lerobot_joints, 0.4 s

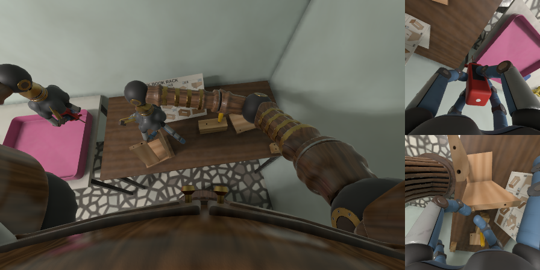R joints -2 53 -81 97 53 -101 116, 459 232 340, 0 0 -100, 92 -40 0, 15, tips 0 -17 163, 145 0 158, 0 17 163, -142 0 161. L joints 99 84 -105 119 63 -74 22, 504 623 419, 19 17 -97, -98 8 -18, 31, tips 0 25 176, 15 -12 173, -21 -25 176, -34 13 179. Torso joints 616. Base. Camera 97 8 1078, 42 1 -91, 2 -100 0
{"right_j1.pos": -2.5, "right_j2.pos": 53.1, "right_j3.pos": -81.2, "right_j4.pos": 96.6, "right_j5.pos": 53.4, "right_j6.pos": -100.7, "right_j7.pos": 116.2, "right_grip.pos": 8, "right_thumb_x.pos": 0.0, "right_thumb_y.pos": -17.3, "right_thumb_z.pos": 162.8, "right_index_x.pos": 145.5, "right_index_y.pos": -0.2, "right_index_z.pos": 157.6, "right_middle_x.pos": -0.2, "right_middle_y.pos": 17.3, "right_middle_z.pos": 162.7, "right_ring_x.pos": -141.8, "right_ring_y.pos": -0.1, "right_ring_z.pos": 161.4, "left_j1.pos": 98.5, "left_j2.pos": 83.7, "left_j3.pos": -104.8, "left_j4.pos": 118.7, "left_j5.pos": 63.1, "left_j6.pos": -73.7, "left_j7.pos": 21.6, "left_grip.pos": 16, "left_thumb_x.pos": 0.0, "left_thumb_y.pos": 25.4, "left_thumb_z.pos": 175.6, "left_index_x.pos": 14.6, "left_index_y.pos": -11.6, "left_index_z.pos": 172.6, "left_middle_x.pos": -21.3, "left_middle_y.pos": -25.3, "left_middle_z.pos": 175.8, "left_ring_x.pos": -34.2, "left_ring_y.pos": 12.7, "left_ring_z.pos": 178.6, "t1.pos": 616.3, "forward.pos": 0.0, "left.pos": 0.0, "turn_left.pos": 0.0}

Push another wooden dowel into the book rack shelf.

{"right_j1.pos": -2.4, "right_j2.pos": 53.1, "right_j3.pos": -81.3, "right_j4.pos": 96.6, "right_j5.pos": 53.4, "right_j6.pos": -100.6, "right_j7.pos": 116.2, "right_grip.pos": 0, "right_thumb_x.pos": 0.0, "right_thumb_y.pos": -8.8, "right_thumb_z.pos": 162.8, "right_index_x.pos": 144.9, "right_index_y.pos": -0.2, "right_index_z.pos": 158.3, "right_middle_x.pos": -0.2, "right_middle_y.pos": 9.3, "right_middle_z.pos": 162.8, "right_ring_x.pos": -145.9, "right_ring_y.pos": -0.1, "right_ring_z.pos": 157.7, "left_j1.pos": 98.5, "left_j2.pos": 83.8, "left_j3.pos": -104.8, "left_j4.pos": 118.9, "left_j5.pos": 63.1, "left_j6.pos": -73.8, "left_j7.pos": 21.7, "left_grip.pos": 8, "left_thumb_x.pos": 5.0, "left_thumb_y.pos": -2.6, "left_thumb_z.pos": 157.6, "left_index_x.pos": -12.4, "left_index_y.pos": -2.6, "left_index_z.pos": 153.5, "left_middle_x.pos": -10.3, "left_middle_y.pos": 14.9, "left_middle_z.pos": 149.6, "left_ring_x.pos": 20.7, "left_ring_y.pos": 5.8, "left_ring_z.pos": 134.7, "t1.pos": 616.4, "forward.pos": 0.1, "left.pos": -0.2, "turn_left.pos": 0.0}
